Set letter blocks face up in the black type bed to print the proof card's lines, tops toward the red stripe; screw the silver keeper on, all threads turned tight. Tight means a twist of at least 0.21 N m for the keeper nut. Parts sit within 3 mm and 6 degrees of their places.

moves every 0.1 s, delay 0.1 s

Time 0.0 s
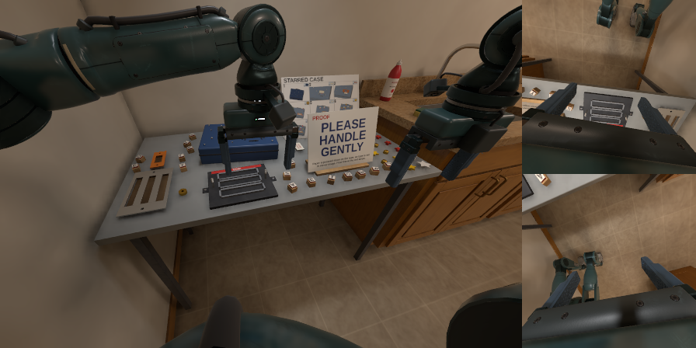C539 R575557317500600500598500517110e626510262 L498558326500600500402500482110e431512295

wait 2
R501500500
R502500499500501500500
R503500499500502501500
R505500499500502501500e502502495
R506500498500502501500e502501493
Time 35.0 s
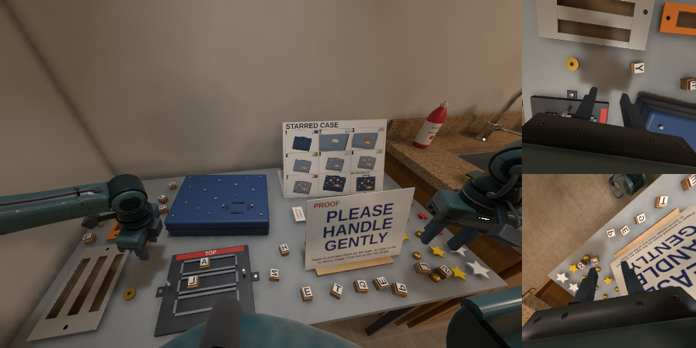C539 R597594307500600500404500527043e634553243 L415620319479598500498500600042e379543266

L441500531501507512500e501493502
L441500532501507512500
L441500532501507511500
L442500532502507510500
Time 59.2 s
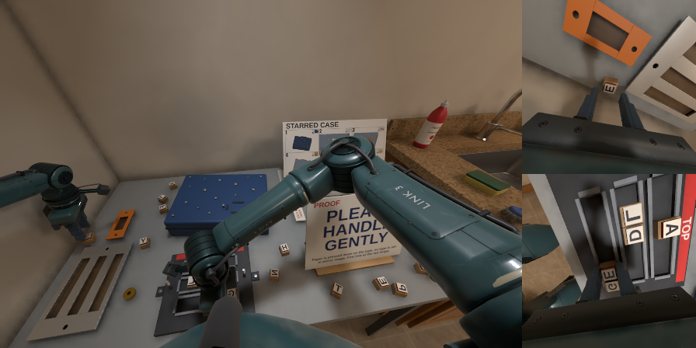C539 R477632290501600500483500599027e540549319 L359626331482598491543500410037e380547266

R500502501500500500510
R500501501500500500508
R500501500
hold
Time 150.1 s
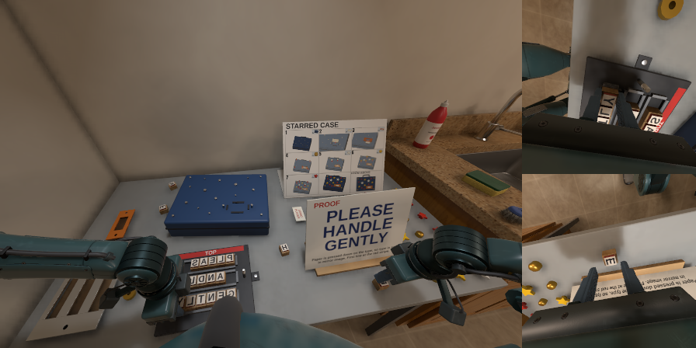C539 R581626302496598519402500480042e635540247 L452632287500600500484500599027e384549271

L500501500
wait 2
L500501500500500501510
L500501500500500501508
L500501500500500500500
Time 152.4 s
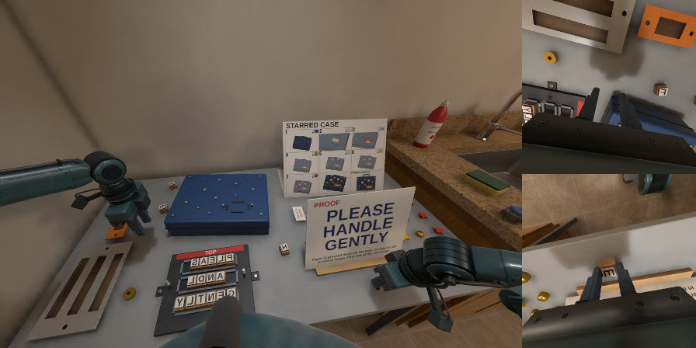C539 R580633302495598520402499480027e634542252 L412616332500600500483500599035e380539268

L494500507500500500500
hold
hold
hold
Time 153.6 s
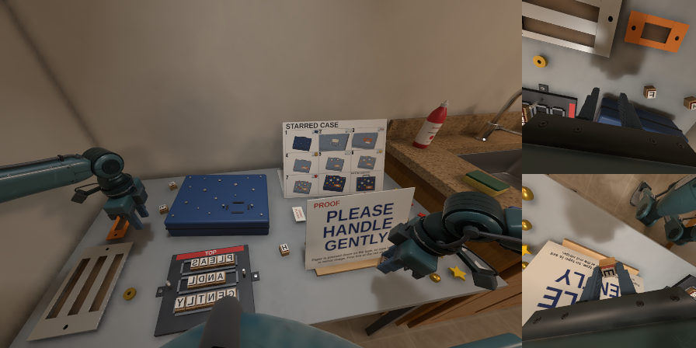C539 R571610305482598509454500411027e635541250 L409616335500600500483500599035e381539269

R460499512500450500500
R453504506500455500500
R446507496500471500500
R440509488500489501500
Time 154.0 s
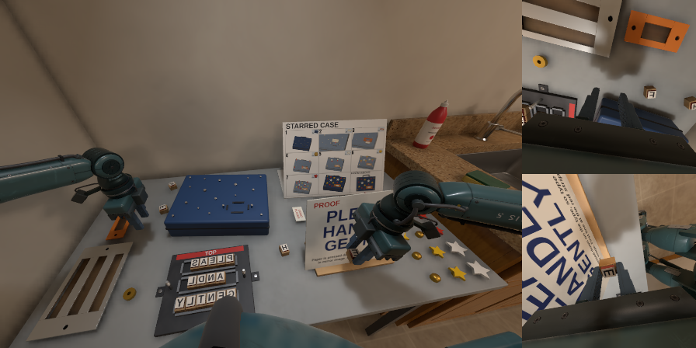C539 R554610307481598497512500401027e630543269 L409616335500600500483500599035e381539269

R438509484501498501500
R437507484e456510559
R435505487
R434503491 L500501500
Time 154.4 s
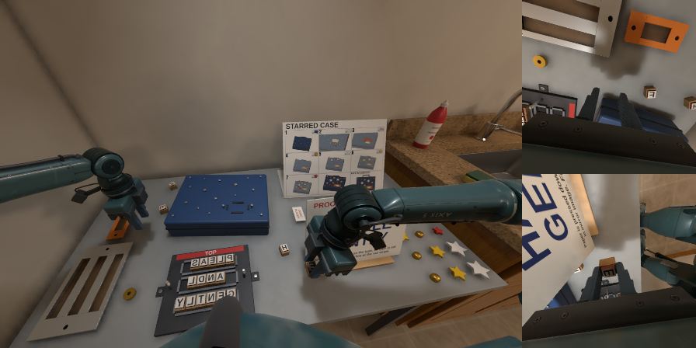C539 R527614300481598497517501401027e615548295 L409616335500600500483500599035e381539269

R434501493499500501500
R435500496
R435500498e431506527
R434500499
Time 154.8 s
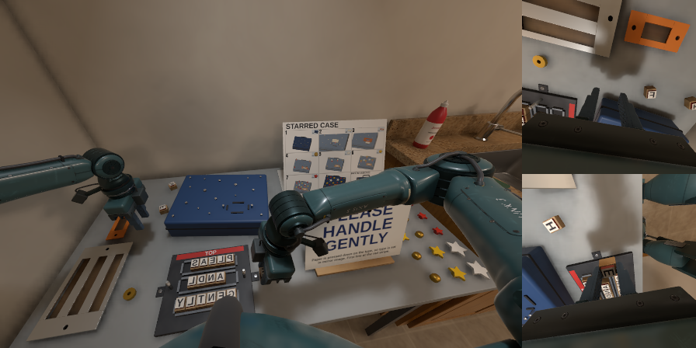C539 R495615297481598496517500401027e579554317 L409616335500600500483500599035e381539269

R434499501
R435500502
R437503502
R440506501
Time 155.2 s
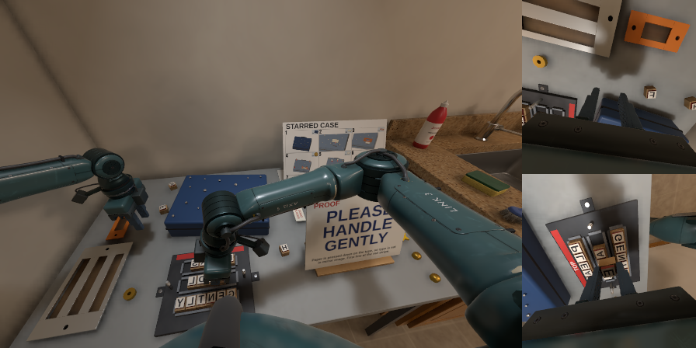C539 R470615297481598496517500401027e556556320 L409616335500600500483500599035e381539269

R449510502
R462513502
R479515502
R492515502
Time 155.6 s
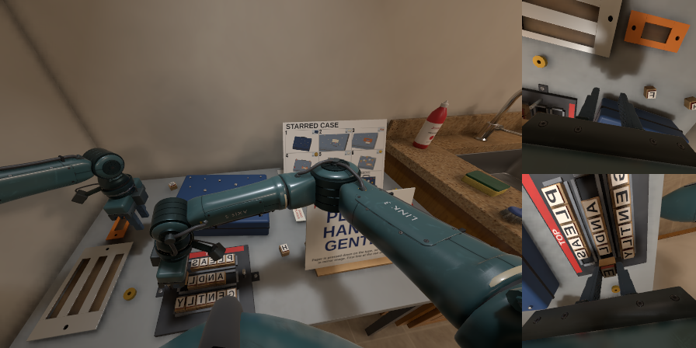C539 R450620297480598497517500401027e534560315 L409616335500600500483500599035e381539269

R499510502
hold
hold
hold
hold
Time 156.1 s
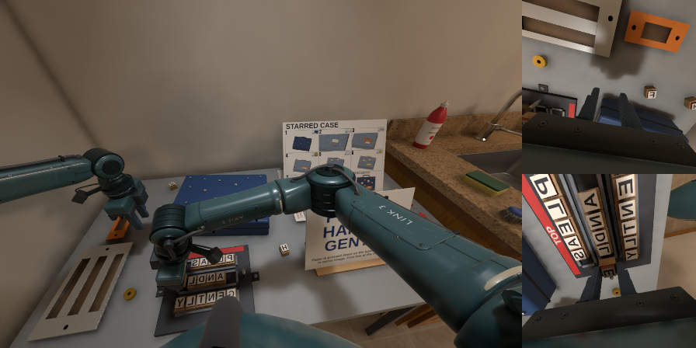C539 R449623297480598497517500401027e533561315 L409616335500600500483500599035e381539269

R500504501
R500508501
R500511501
R500512500
R501510500
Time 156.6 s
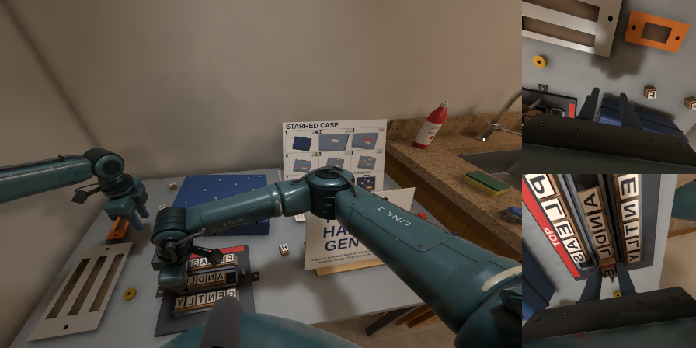C539 R449626298480598497517500401027e533562314 L409616335500600500483500599035e381539269

R501507500501500500500
R501505501
R501506500
R501508500
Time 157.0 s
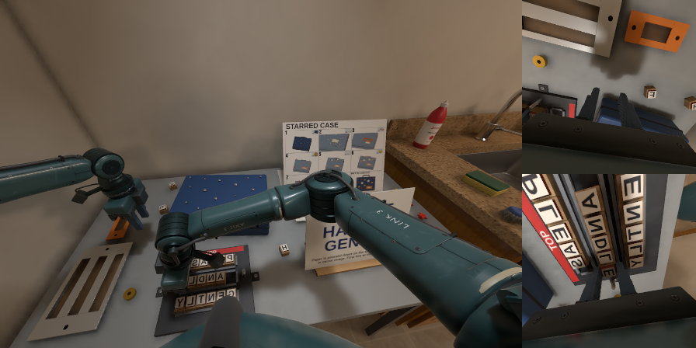C539 R450629298480598497517501401027e533564314 L409616335500600500483500599035e381539269

R501510500
hold
hold
R501500500500500499500
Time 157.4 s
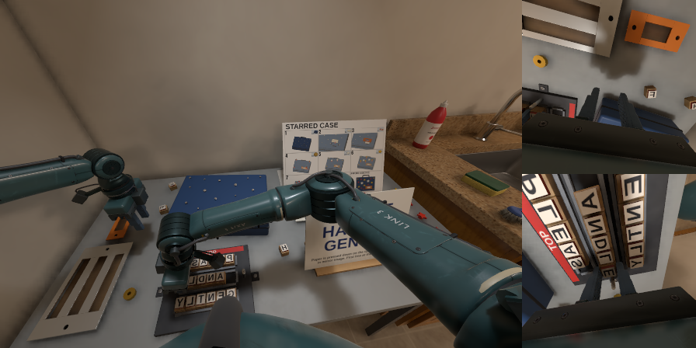C539 R449629298479598497517501401027e534564314 L409616335500600500483500599035e381539269

R500490500
R499483500500500500500
R499483499
R500491500
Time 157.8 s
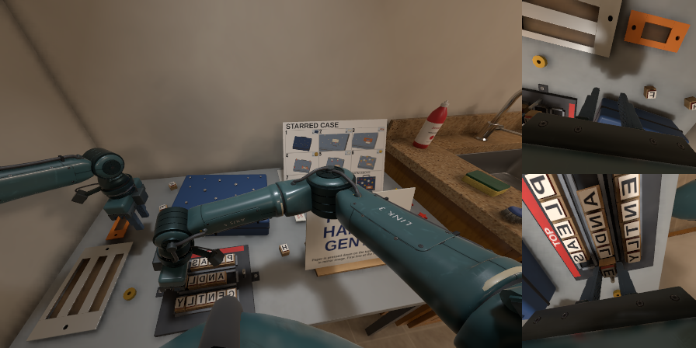C539 R450624298479598497517501401027e534561315 L409616335500600500483500599035e381539269

hold
R500500500
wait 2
R500504500500500499500
R499507500
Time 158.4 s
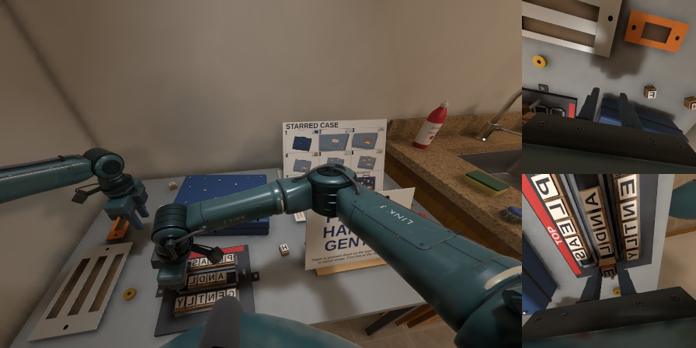C539 R450623298479598497517501401027e534561315 L409616335500600500483500599035e381539269

R499510499500500499500
R500512500
R501510500
R501507500
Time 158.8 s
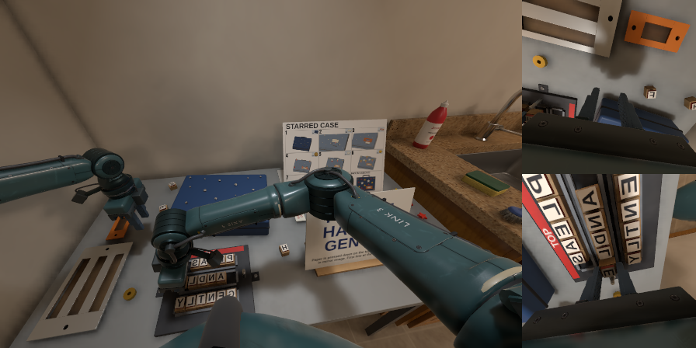C539 R449627298481598497517500401027e533563314 L409616335500600500483500599035e381539269

R501505500
R501505501
R501507501
R501509501
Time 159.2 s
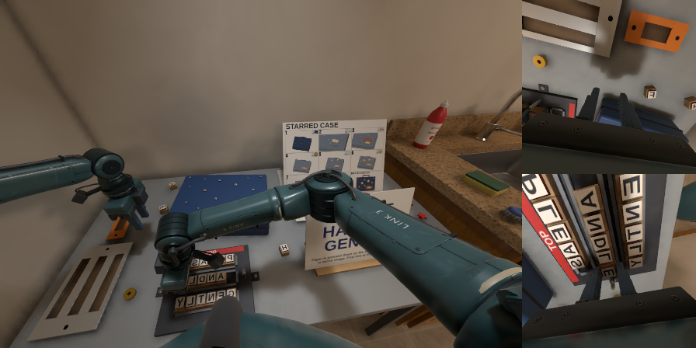C539 R449629298480598497517501401027e533564314 L409616335500600500483500599035e381539269

hold
hold
R500499500500500499500
R500489500
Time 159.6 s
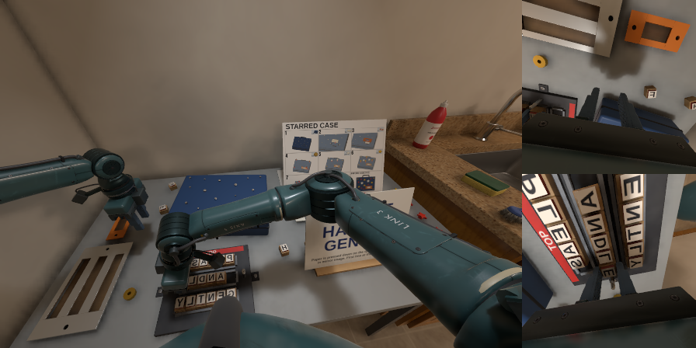C539 R449629298479598497517501401027e533564314 L409616335500600500483500599035e381539269

R499483500500500500500
R500484500
R501491500
R500497500
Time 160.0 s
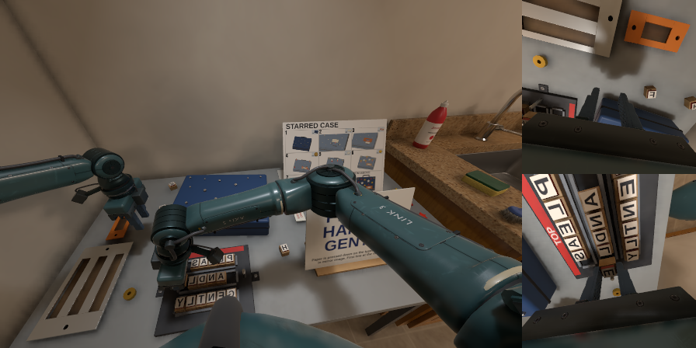C539 R450623298480598497517501401027e534561315 L409616335500600500483500599035e381539269

hold
hold
hold
R499504500
R499508500500500499500
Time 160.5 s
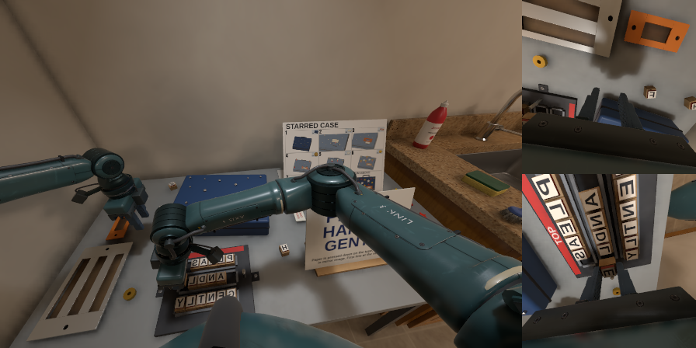C539 R450623298480598497517500401027e534561315 L409616335500600500483500599035e381539269

R499511500
R500512500
R501510500
R502506500
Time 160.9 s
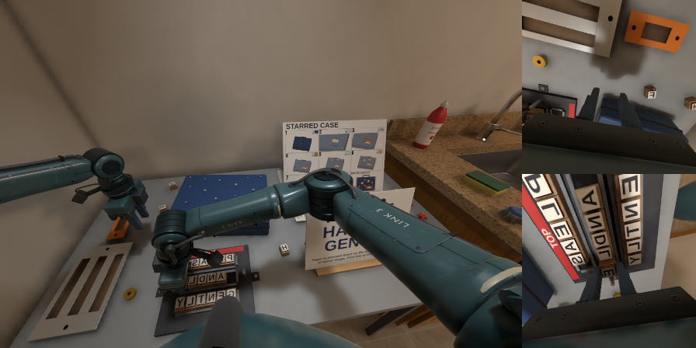C539 R449628297481598497517500401027e533563314 L409616335500600500483500599035e381539269

R501505500
R500506500
R500507500
R500508500
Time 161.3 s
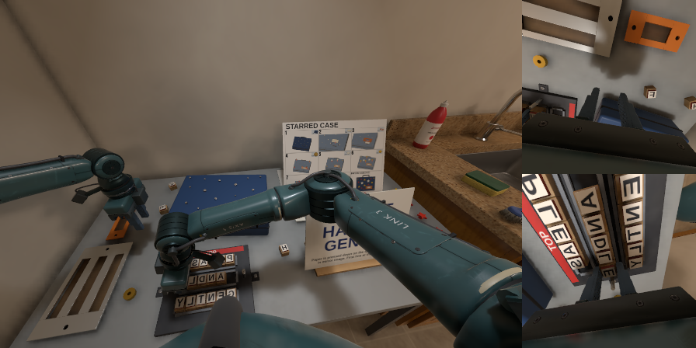C539 R449629298480598497517500401027e533564314 L409616335500600500483500599035e381539269

hold
R500508500
hold
hold
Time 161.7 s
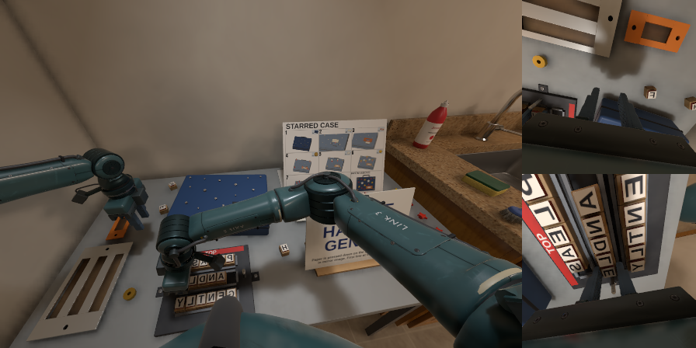C539 R450631298481598497517500401027e533565314 L409617335500600500483500599035e381539269

R499501500500500500510
R499501500500500500508
hold
hold
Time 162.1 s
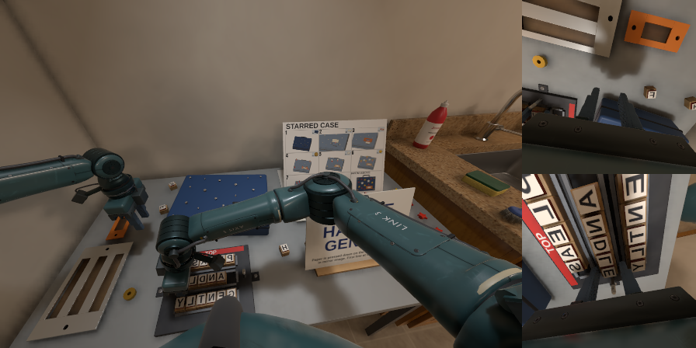C539 R450631298481598497517500401035e533565314 L409616335500600500483500599035e381539269

hold
hold
R500487500 L512492502
R501473500 L525484504
R505458501500500499500 L533478505
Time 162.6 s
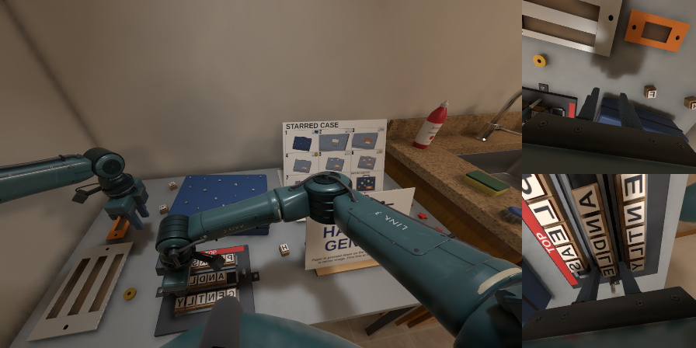C539 R450627297481598497517500401035e534562315 L413614335500600500483500599035e383538271

R511448501 L533478504
R520446502500500498500 L526483503
R530449502500500497500 L518489503
R541458503500500497500 L509495502
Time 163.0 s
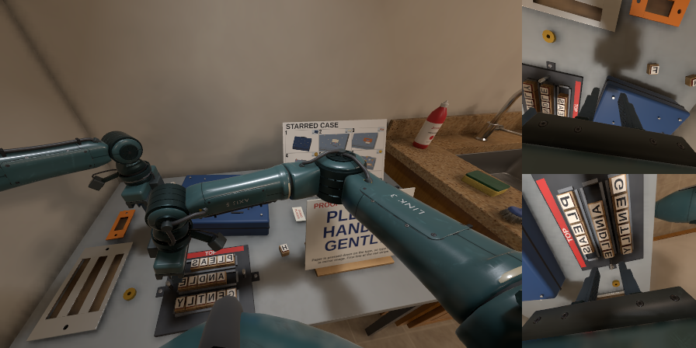C539 R455608298482598498517501401035e537553318 L424606337500600500483500599035e386536275

R550468504500500497500
R556479505500500497500
R560487505500500496500
R562494505500500496500
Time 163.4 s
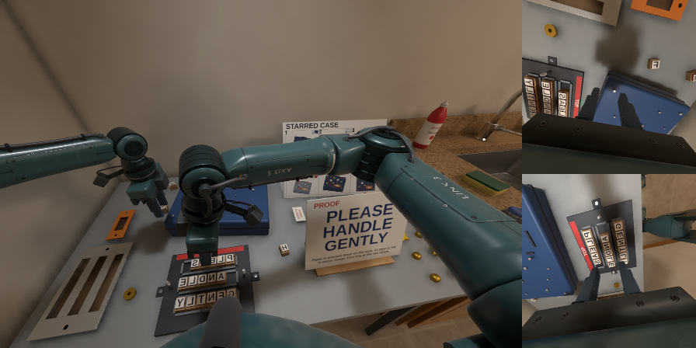C539 R475593300486599498517501401035e555544321 L427605338500600500483500599035e387535276

R562497505500500496500
R563500505500500496500
R563501505500500496500
R563501505500500496500e560495474
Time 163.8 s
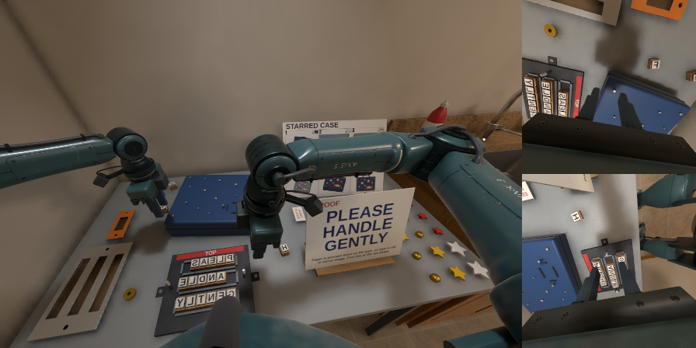C539 R502591303491600499517501401035e581543318 L427605338500600500483500599035e387535276

R563501505500500496500 Le501495500
R563501505500500496500
R563501505500500496500
R561501504500500497500
